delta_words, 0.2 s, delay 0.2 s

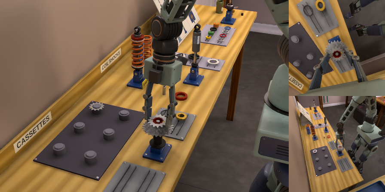R 40 674 972, -7 99 -11, 84 0 -54, 62. Base. Camera 806, 0 53 85, 100 0 0

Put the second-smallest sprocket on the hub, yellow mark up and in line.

R down 1 open 15 B500500500
